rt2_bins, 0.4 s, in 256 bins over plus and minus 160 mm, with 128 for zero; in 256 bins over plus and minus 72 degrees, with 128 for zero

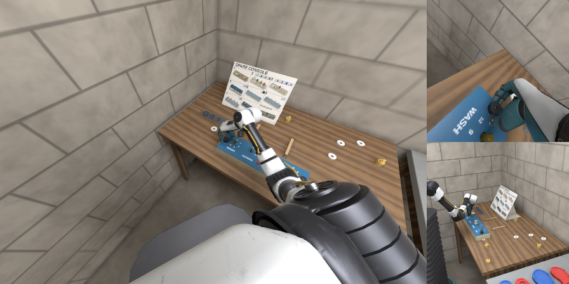R 494 -316 72, -1 0 -100, 73 68 -1, 25, tips 14 24 125, 24 65 125, 7 63 126, -10 41 66, -21 39 60. Base. Head -25 52. Camera 63 -37 704, 55 -26 -79, -42 -91 0

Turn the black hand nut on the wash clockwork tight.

0 127 128 128 127 128 48 237 130 142 124 127 120 126 127 124 125 128 128 124 128 128 125 128 128 128 128 128
